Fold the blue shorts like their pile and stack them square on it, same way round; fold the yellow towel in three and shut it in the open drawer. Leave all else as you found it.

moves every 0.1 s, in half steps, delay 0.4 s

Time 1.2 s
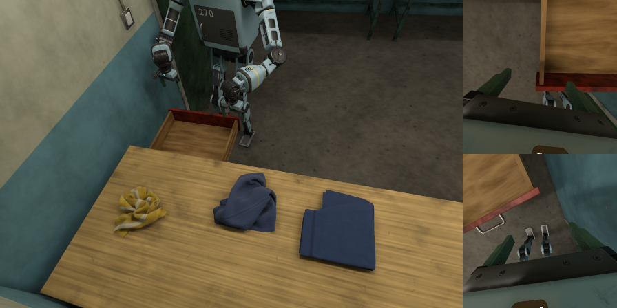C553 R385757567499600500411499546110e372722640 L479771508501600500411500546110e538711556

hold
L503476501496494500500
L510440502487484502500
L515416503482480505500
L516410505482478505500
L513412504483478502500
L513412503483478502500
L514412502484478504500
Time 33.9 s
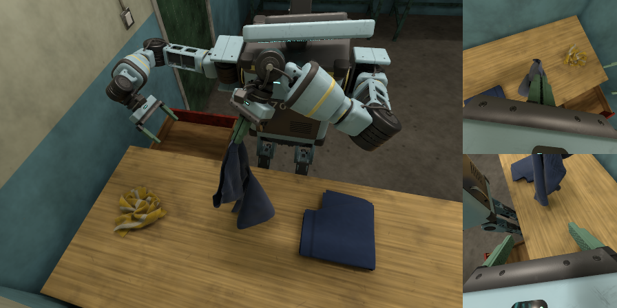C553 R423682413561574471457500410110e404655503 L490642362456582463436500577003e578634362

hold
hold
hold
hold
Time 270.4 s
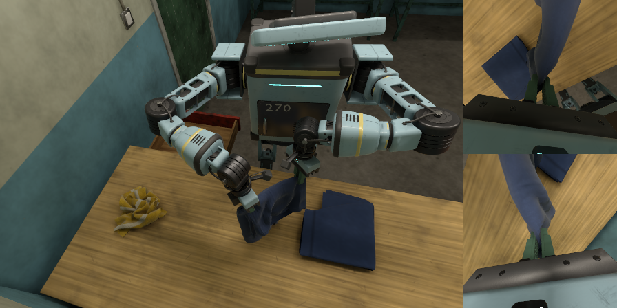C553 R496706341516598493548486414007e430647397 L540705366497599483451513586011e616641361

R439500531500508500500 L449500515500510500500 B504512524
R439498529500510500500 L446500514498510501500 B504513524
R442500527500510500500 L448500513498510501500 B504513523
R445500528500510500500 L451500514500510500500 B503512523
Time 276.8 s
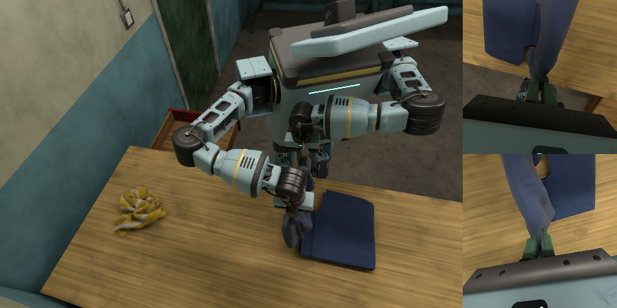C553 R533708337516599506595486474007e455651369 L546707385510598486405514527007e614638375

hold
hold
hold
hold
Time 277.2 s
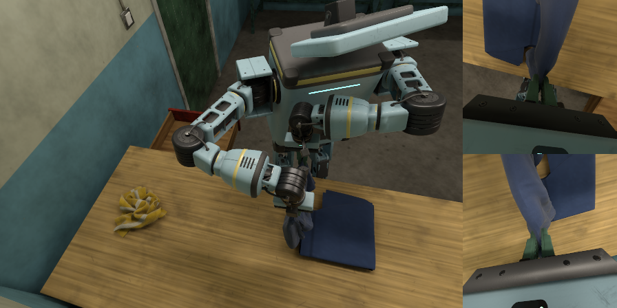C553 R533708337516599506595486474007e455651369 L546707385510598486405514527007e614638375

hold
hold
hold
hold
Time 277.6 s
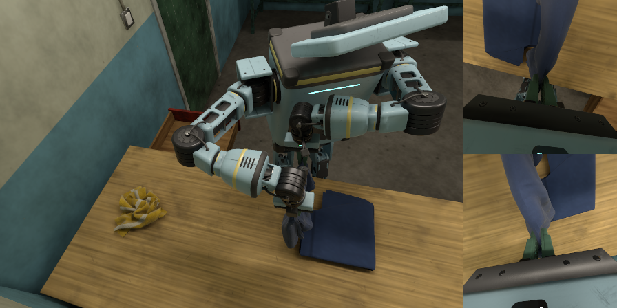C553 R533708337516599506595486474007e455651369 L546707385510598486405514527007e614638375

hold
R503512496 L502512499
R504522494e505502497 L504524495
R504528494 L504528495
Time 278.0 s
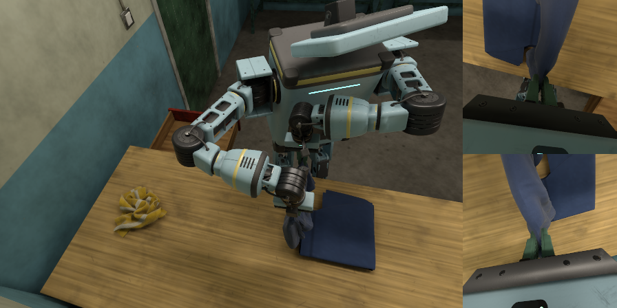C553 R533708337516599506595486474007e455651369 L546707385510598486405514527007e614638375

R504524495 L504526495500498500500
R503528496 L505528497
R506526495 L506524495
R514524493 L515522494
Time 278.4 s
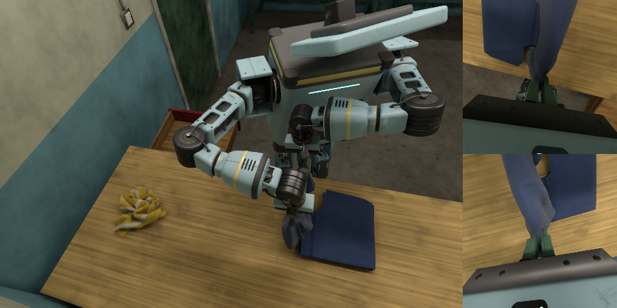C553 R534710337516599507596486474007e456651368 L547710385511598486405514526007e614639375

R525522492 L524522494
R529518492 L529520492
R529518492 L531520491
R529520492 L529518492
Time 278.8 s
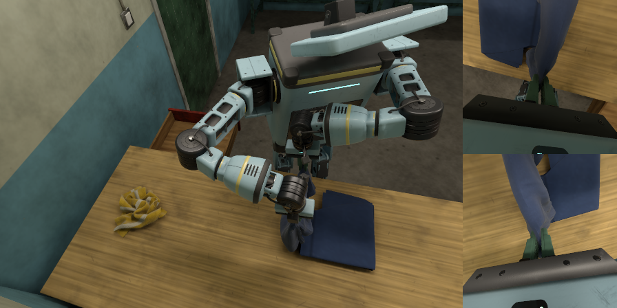C553 R535716336516598506596486474007e457654367 L548716384511598486404514526007e614642374

R529520492 L528520493
R530522493 L530524493
R531526491e528506485 L531526491
R531528491 L531528491
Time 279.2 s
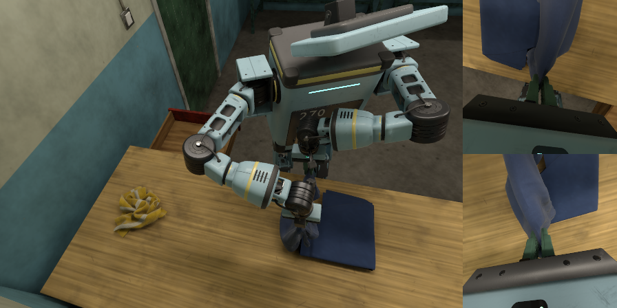C553 R540721334516599506596486474007e463656364 L554721382511598486404514526007e619644373

R531528491 L531528491
R531530491 L532528493
R531528491 L532526493
R534520492499500498500 L531522491
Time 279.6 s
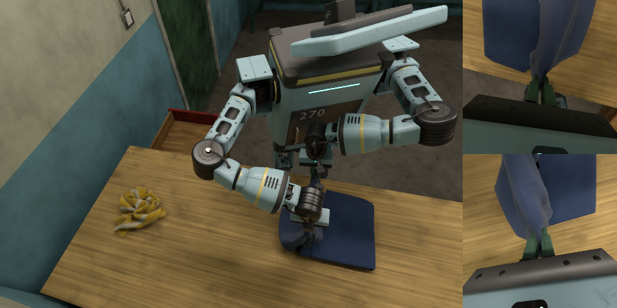C553 R547726332516599507596486474007e469658360 L560726380511598486404514526007e625646372

R534516492 L534518492499500498500e525500501
R533514490499500498500 L534514492e523496502
R533514490 L533514490
R533514490499500498500 L534514492499500498500
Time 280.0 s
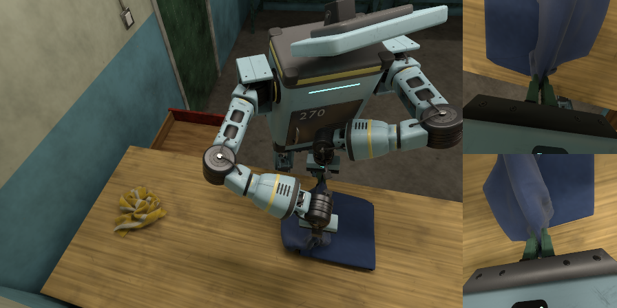C553 R554733330516599507596486474007e476662357 L567732378511598486404514526007e631649371

R533514490 L534514492
R532516493499500498500 L531516491
R532516493 L529516492501500497500
R529516492499500498500 L529516492
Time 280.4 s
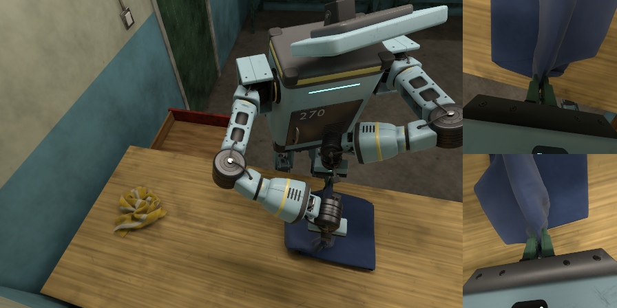C553 R562736328517598506595485474007e483664355 L575736376511598486405515526007e637650372

R529516492e529506496 L531516491
R531518491499498498500e532506497 L532518493
R531516491 L529518492
R529516492499500498500 L529516492499500498500
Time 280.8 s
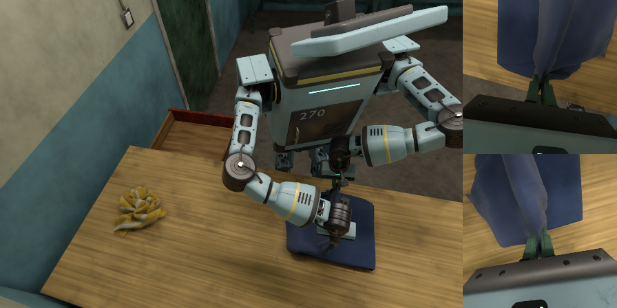C553 R569740326518598506595484474007e490667354 L582740374513598486405516526007e643651372

R529518492 L531518491
R528520493499500498500 L528518493
R525520492 L526520493
R523520493 L524522494e513506504
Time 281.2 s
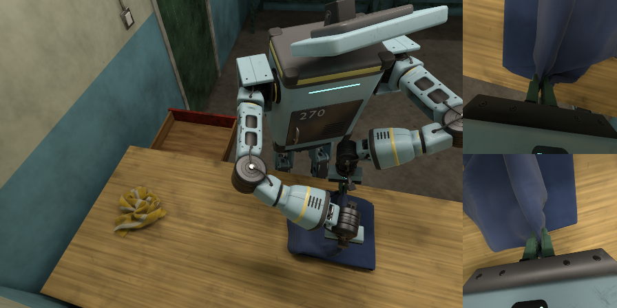C553 R576744324519598506595483474007e498669353 L589744373513598486405517526007e649653373

R524522494 L523522493
R525522492 L523522493
R525522492 L524522494
R524522494 L526522493
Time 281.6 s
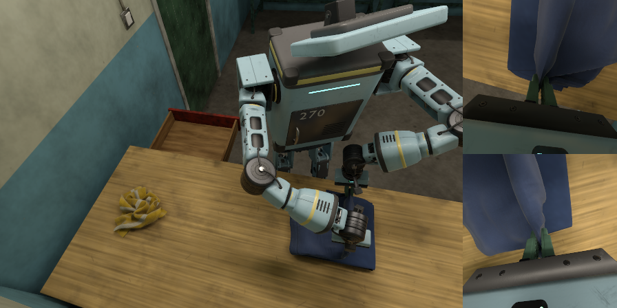C553 R582749322520598505595482474007e506674353 L596749371514598485405517526007e654655375

R524520494 L524522494
R521520494 L520520494
R520518494 L518518495
R518518495 L518518495
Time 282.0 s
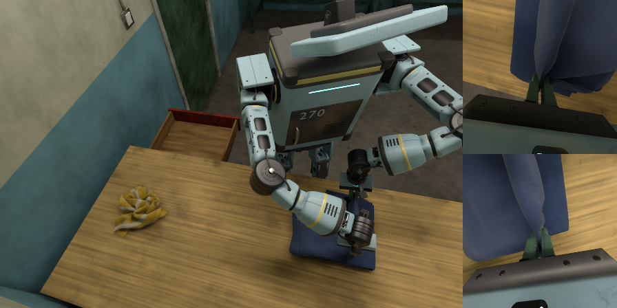C553 R587753321519598505595483474007e512676354 L600753369514598485405517526007e657657375

R516520496 L518518495e516520505
R518520495 L518520495e520526508
R517518494 L516518496e518524509
R512508496 L512510496e510514506
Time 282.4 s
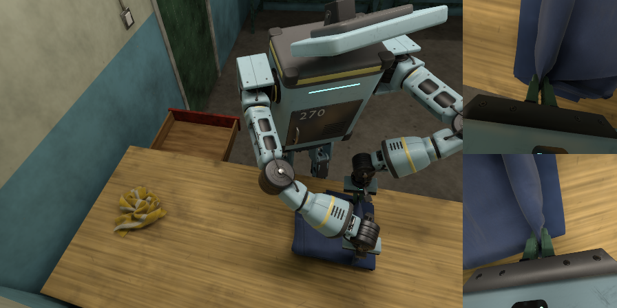C553 R592757320519598505595483474008e518680356 L605757368514598485405517526007e660659377

hold
R501502497
hold
hold
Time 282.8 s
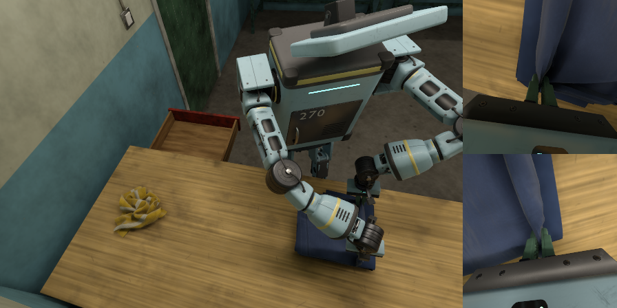C553 R595761319519598505595483474008e524683358 L608761367514598485405517526008e664663378

R506496499 L508500498500498500500
R509490500499500503500 L512496496501498502500
R511486499500500504500 L513492495501500502500
R513486498502500504500 L512490496501500502500
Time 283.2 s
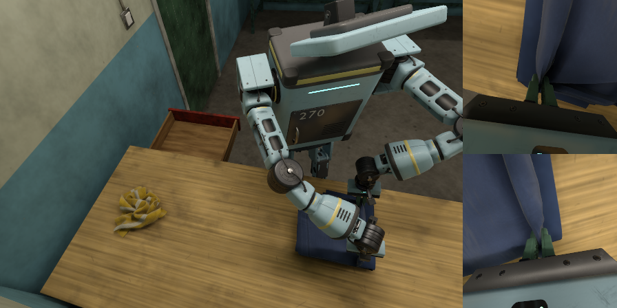C553 R595762319519598505595483474008e525683358 L608761367513598485405517526008e665664379

R514492497502500504500 L513494498501500502500
R514498497 L515498499501500502500
R517502498501500502500 L517500498502500504500
R517502498500500504500 L519502497
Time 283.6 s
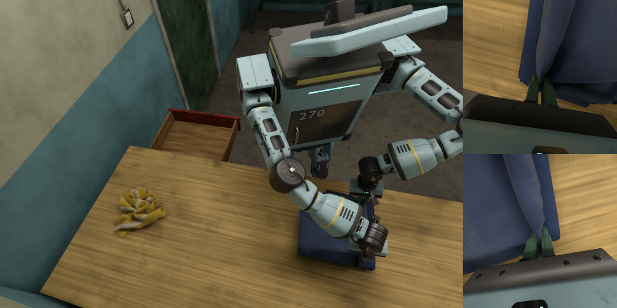C553 R597760319517598506595485474008e528682358 L610760367512598486405515526007e668663380

R519502497 L519502497501500502500
R517502498501500502500 L514502497e521508514
L508502498501500502500e517510511
Le507502505
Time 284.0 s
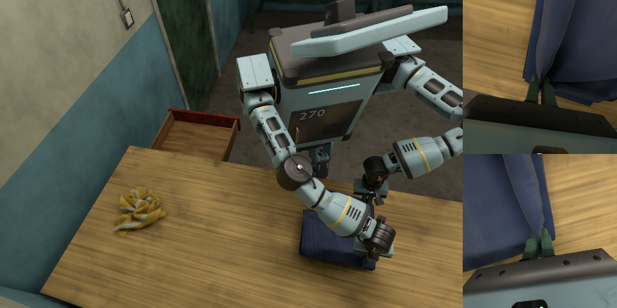C553 R600759318515599507596487474008e534682360 L613759366510599487404513526007e671662382

hold
R502500499500500500500 L500500500
hold
hold
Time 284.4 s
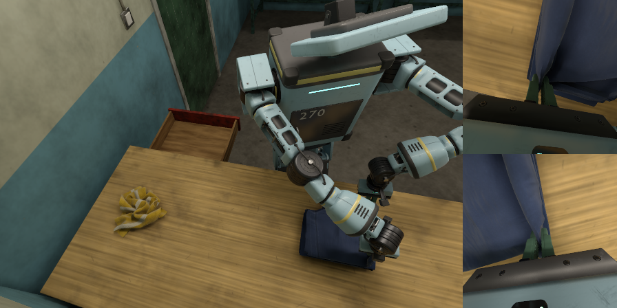C553 R603759318513599507596489474008e541682364 L616760366508599487404511526007e675663385

hold
hold
hold
R500502500
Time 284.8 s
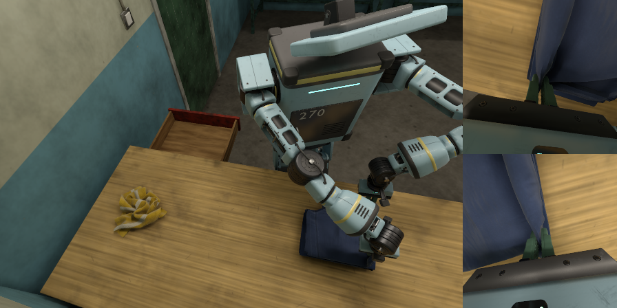C553 R603760318513599507596489474008e542682365 L616760366508599487404511526007e675663385

hold
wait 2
R500502500499500494500 L500504500496500493500
R498504501496500488510 L500506500495500487504
R500502500496500488503 L502504499497500490500
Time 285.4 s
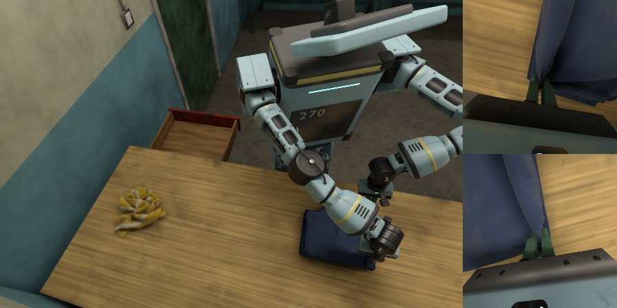C553 R603760318513599507596489474007e542683365 L616760366508599487404511526007e675663385

R506498499498500492510 L506500499497500495512
R511498499500500496500 L509498500498500496500
R511498499500500496519 L508498498500500496510
R508498498 L507496496
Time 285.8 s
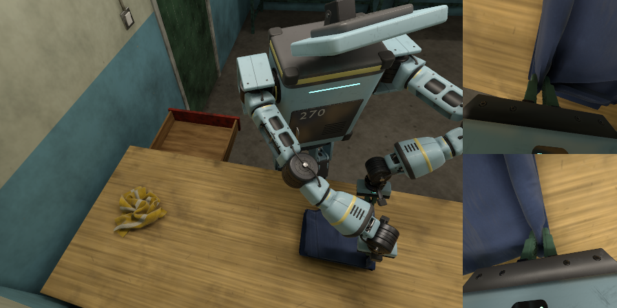C553 R603760318519598505595483474017e535683362 L616761366514598485405518526012e672664383

R504498495498500496510 L507496496498500496511
R507498496498500496500 L508498498498500496500
R508498498498500496511 L508498498498500496511
R509498500 L510498497498500496500
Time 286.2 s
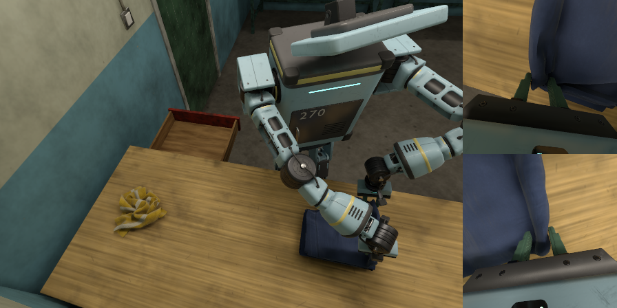C553 R605760318522597505594480474034e536683362 L618760366517597485406520526033e672663383

R508496498501500497500 L508496498e509506504
R508486498501500497500 L506486499501500497500e516510510
R506474499e493480490 L504474500e515500508
R504466498 L504468498e513484507
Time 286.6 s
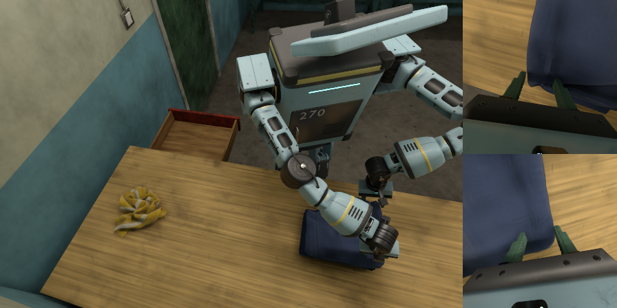C553 R606759317525597504594477474055e536683362 L620759365519597483406523525056e672663383

R502470499 L504470498e509480504
R504470498 L504470498e509478504
R504470500 L504470500
R504468500 L504470500
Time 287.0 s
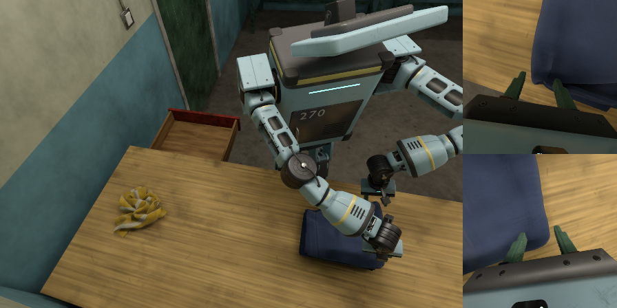C553 R608755317526597504594476474055e535680361 L621755365521596483406524526056e675662384

R504472498 L504474498
R502484499 L502484499
R500494500
hold
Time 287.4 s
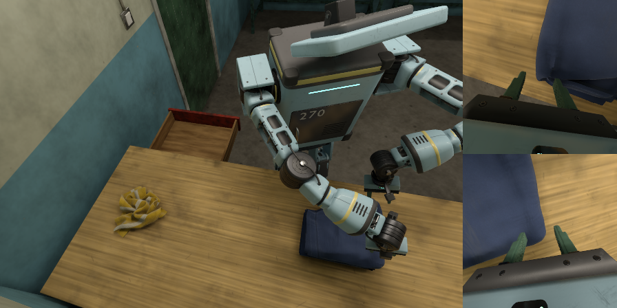C553 R609748316526597504594476474055e535677359 L622749365521596483406524525056e677659385

L500500500
R498498501500502500511 L500496500500500500511
R481482503503512505500 L496482497503504505500
R462466506503522510514 L494466492505506509513
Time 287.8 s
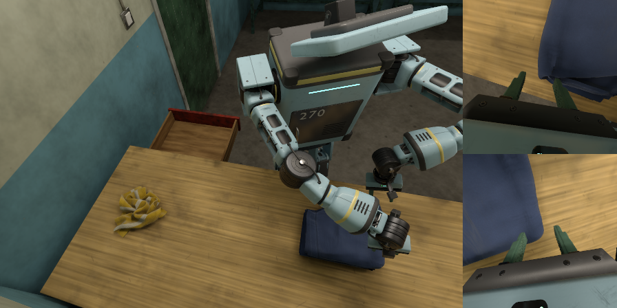C553 R609745316526597504594476474055e534675359 L622746364521596484406524525056e678656386

R454458506504526512500 L493456490505506511500
R454458506506526512511 L492458493506508512510
R456458507506528512500e467460488 L494458492506508512500e518472518
R457458508506528512510e468458490 L494456492506506512511
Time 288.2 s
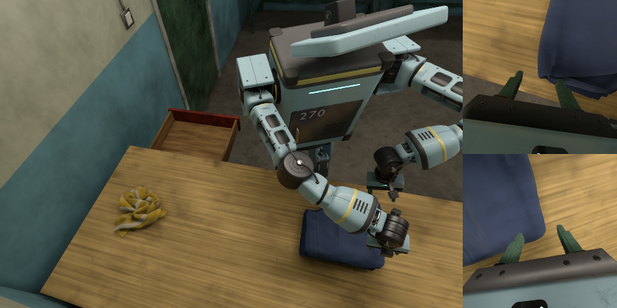C553 R606743317523597503592479468072e532674358 L622743364518597484406522527073e679655387

R454458508506526512500 L492456493505506511500
R454458508506526512511 L492458493505508511510
R454456508504526512500 L494456492505508511500
R455458509504526512500 L492458493505506511500
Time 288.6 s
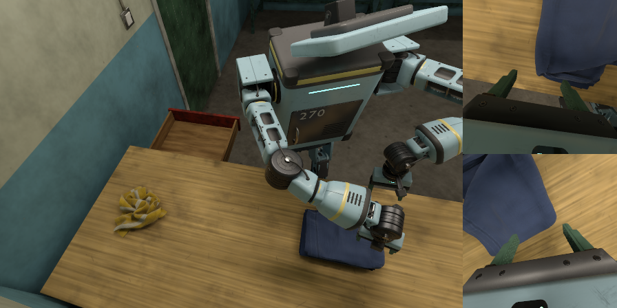C553 R596733318515599502585488448094e522666354 L620733362508599488406512533095e683650391

R454468519505528509500 L490468498505504506500
R453480531502530504500 L487478505
R451484536499532503500e437474501 L484480508502502499500
R449484537499532503500e441472503 L484480508502504499500
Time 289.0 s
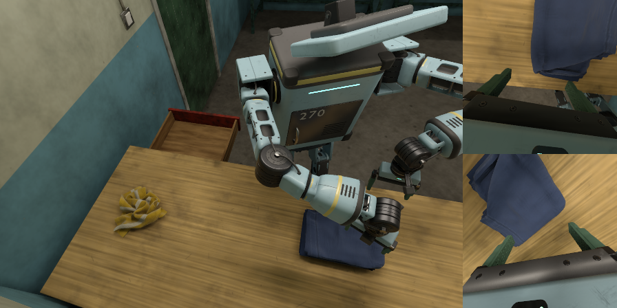C553 R585723320506600504571498430110e513657352 L618722360498600492408501539110e687645395

R451482536501530502500e445476506 L486480507502502499500
R454484537502530504500 L486482507504502498500
R453484535502532504500 L483482506
R449486537501532502500 L484482508502502499500
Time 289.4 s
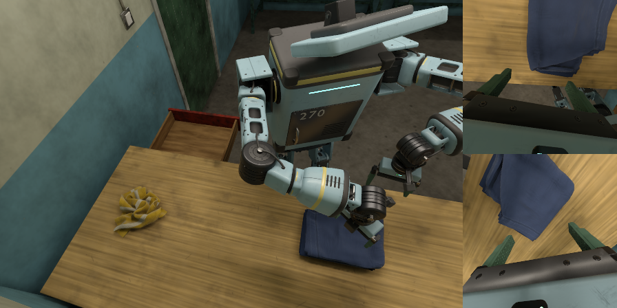C553 R576719326505600502555499417110e503653352 L616718361497600494409500541110e686644394

R449484537499530503500 L484480508502502499500
R452482538499530503500 L484480508504502498500
R454482537501530502500 L486480507504502498500
R453484535502530504500 L485480506502502499500
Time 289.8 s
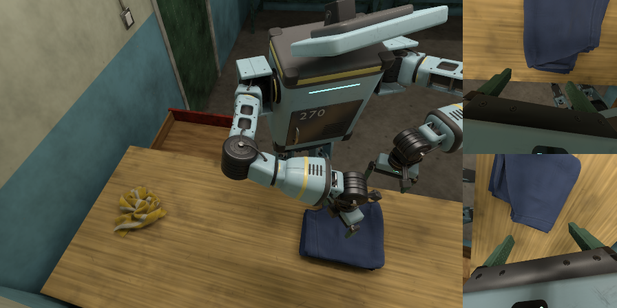C553 R565715334503600502534500406110e491648354 L612714363498600496409500542110e683641393

R451484536500532504500e456480520 L485482506502502499500
R451484536499532503500e456480523 L486482507502502499500e487482496
R452484538501530502500e454484524 L484480508502502499500
R455486534501528502500 L484482508502504499500
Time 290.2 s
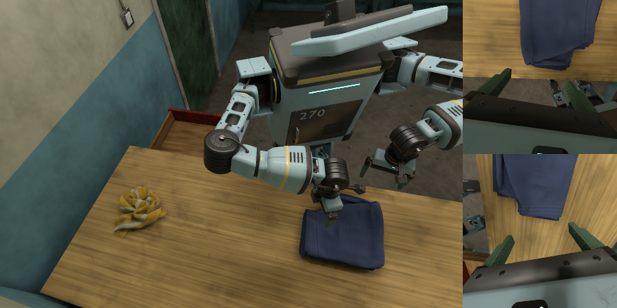C553 R553711344502600500508500400110e477644358 L608709365499600498410500544110e680638391

R472492521501518502500 L491490505
R492496506 L498496501
hold
hold
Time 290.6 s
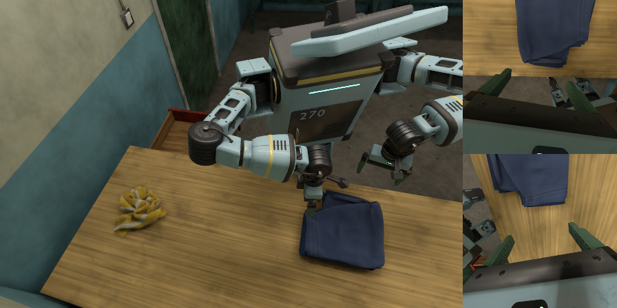C553 R543708351501600500487500401110e469641362 L605705366500600499411500545110e677635390

hold
hold
L499500498
hold
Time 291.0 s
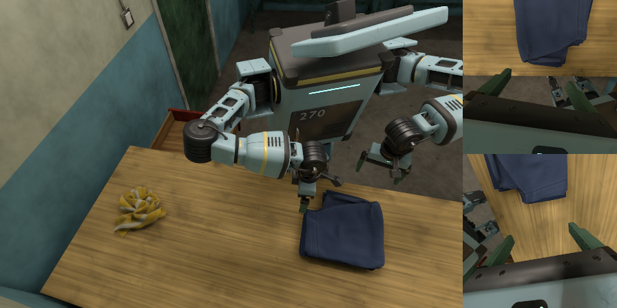C553 R541707353500600500482500402110e465640364 L605704366500600500411500546110e677634390

hold
hold
R524520494 L509498500
R548538489500502500500 L519498497
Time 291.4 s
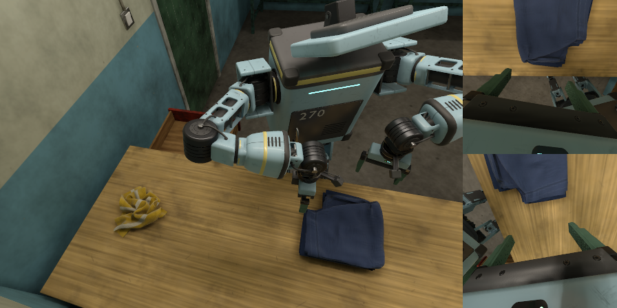C553 R541707353500600500482500402110e466640364 L604704366500600500411500546110e677634390

R560546485500504500500 L525500496
R560544485500504500500 L525500496
R556544487500504500500 L523498497500502500500
R554544486 L521498498
R555544485497502499500e559520483 L521498498
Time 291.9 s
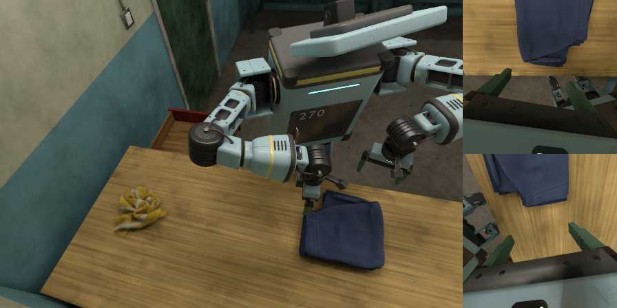C553 R546711352500600500481500402110e471642361 L606704366500600500411500546110e678635391

R556544487497504499500e562520486 L523498497
R556544487500504500500e562526489 L523498497502502499500
R556546487502504499500e560532490 L523500497
R556544487 L521498496
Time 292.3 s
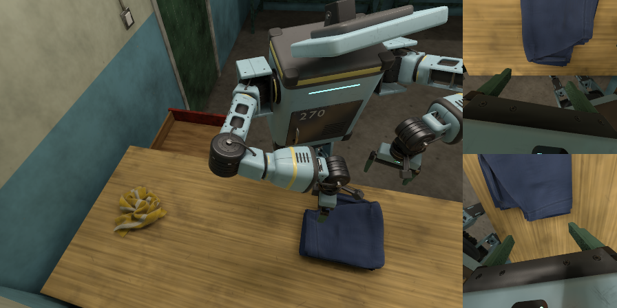C553 R559721348500600500479500402110e484648355 L612704365500600500412500547110e682636394

R556546487500502500500 L522498495
R556544487497504499500 L523498497500502500500
R554544488 L523498497500504500500
R542542490 L528500497500508500500
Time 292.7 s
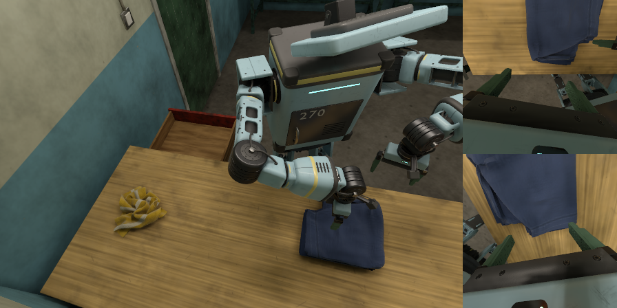C553 R572731346500600500476500403110e498653352 L617703365500600500412500548110e686636397

R528542493 L535500498500514500500
R521540494 L539500498500516500500e523502527
R522540495 L538500496499516498500
R522540495e530522507 L537500497499516498500
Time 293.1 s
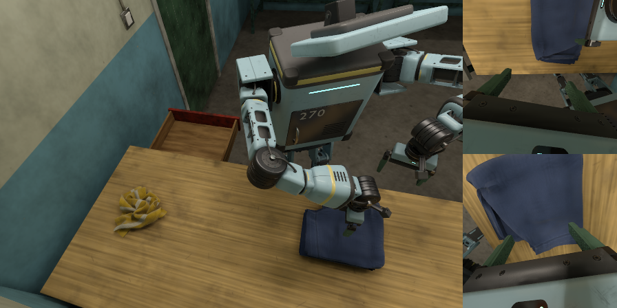C553 R584741343500600500474500403110e511661352 L622703364500600501413500549110e689637400

R519540497 L535500498500516500500
R513532498 L521500498
R504524498 L506500499
R499522498
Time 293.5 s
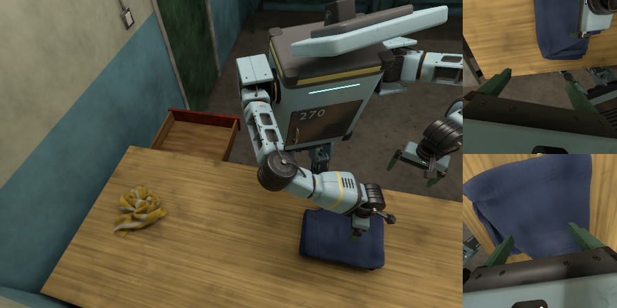C553 R590751341500600500474500403110e520669354 L631703363500600500420500560110e695639406

R498522501
R500522500 L500500500
R502520499
R500512500
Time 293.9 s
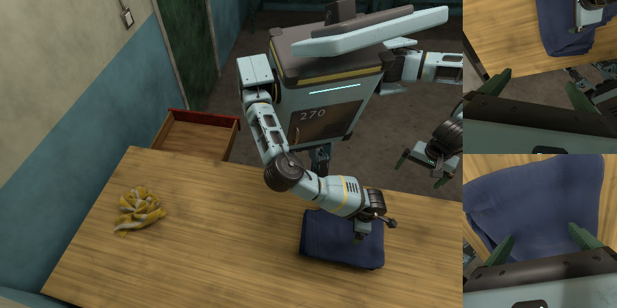C553 R593757341500600499474499403110e523672355 L635703363500600500423500564110e696640408

hold
hold
hold
R500502500
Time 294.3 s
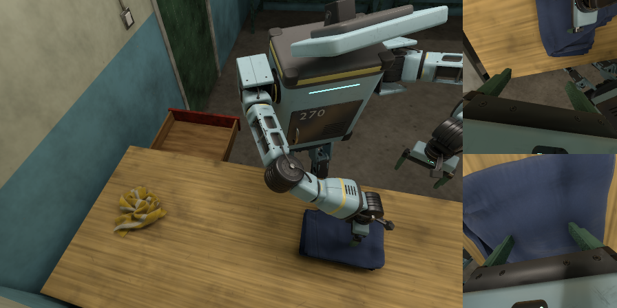C553 R592762341500600500474500403110e524675356 L635703363500600500423500564110e696640408

R500504500
hold
R500502500
R500504500
hold
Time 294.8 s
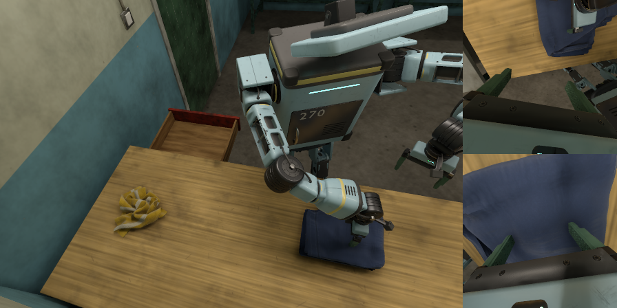C553 R592763341500600499474499403110e524675356 L635703363500600500423500564110e696640408

hold
R500504500
hold
hold
